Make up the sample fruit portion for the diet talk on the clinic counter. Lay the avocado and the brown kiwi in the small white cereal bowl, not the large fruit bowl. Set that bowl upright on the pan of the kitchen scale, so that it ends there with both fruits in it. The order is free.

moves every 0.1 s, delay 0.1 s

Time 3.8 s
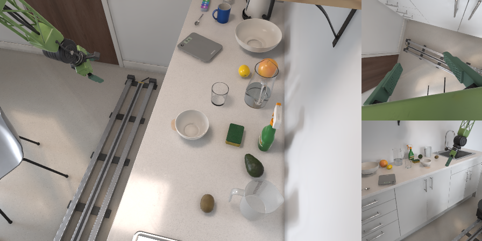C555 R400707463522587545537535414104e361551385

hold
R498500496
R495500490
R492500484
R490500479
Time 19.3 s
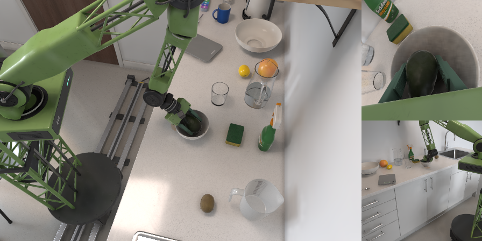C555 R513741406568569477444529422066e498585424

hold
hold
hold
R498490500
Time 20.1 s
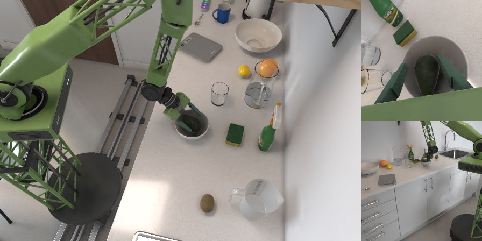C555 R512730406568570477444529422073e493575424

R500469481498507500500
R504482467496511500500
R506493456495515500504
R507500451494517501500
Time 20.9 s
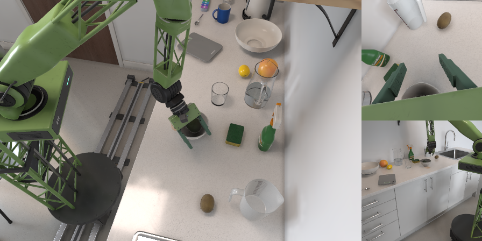C555 R515719372550566444417519447082e485561409

R506503443493518504500
R506503443494517505500
R506503443495517505505
R505503445495516505500
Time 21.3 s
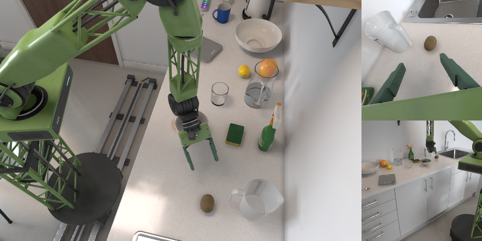C555 R518720348529563428405509469087e487565396

R505503449496515505500
R504502460497512504500
R502501471498509503500
R501501486
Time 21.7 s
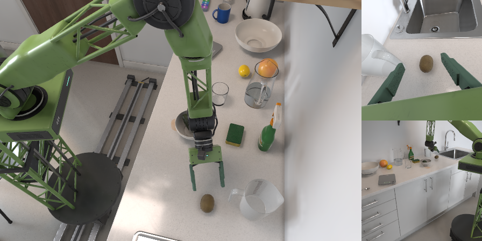C555 R520721328509561421401501489090e489569382

hold
hold
R500499500
hold
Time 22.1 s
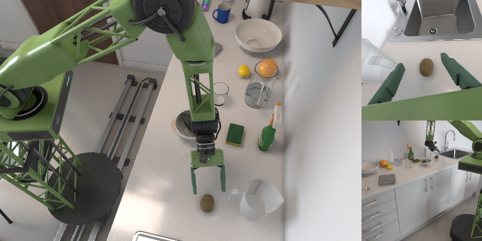C555 R520721326507560421400500491090e490571380

hold
hold
R500500500
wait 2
R500512496499500500493
R500524493498501500491
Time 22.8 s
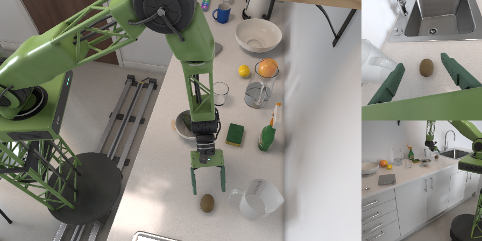C555 R520721325507560420400500491090e490570380

R501534490498501500500
R501536490498500500500
R500533490
R501528492
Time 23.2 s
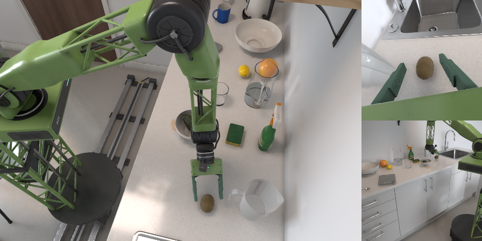C555 R520734322507558419400500492081e497584376

R500519494
R500512496
R500506498
R500502499
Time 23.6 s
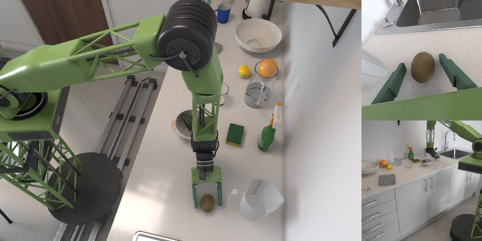C555 R520743319507558419400500492081e500592373

hold
R500500500499500500467
hold
R500500501500500500500
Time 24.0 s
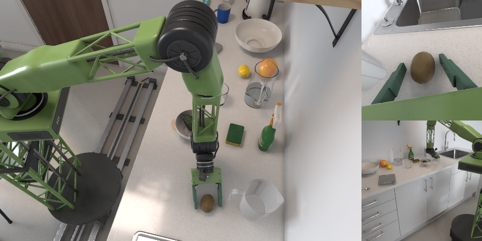C555 R520744318507557418400500492078e501593373

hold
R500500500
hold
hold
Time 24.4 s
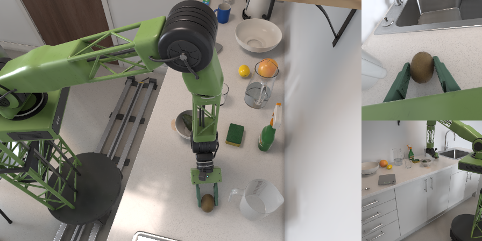C555 R520744318507557418400500492051e501593373

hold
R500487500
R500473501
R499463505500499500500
